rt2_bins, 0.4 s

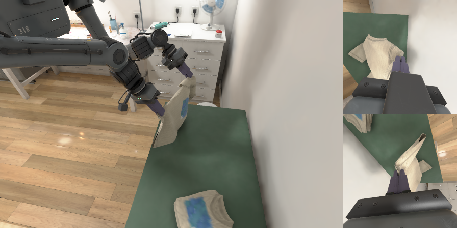R 583 -36 253, 47 21 -86, -88 17 -44, 4. L 618 216 281, 66 8 -75, 75 -6 66, 3. Base. Camera 818 -486 715, -28 67 -69, 93 37 -1

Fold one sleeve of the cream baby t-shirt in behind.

0 154 125 107 127 125 128 255 155 124 107 136 127 135 251 128 128 128
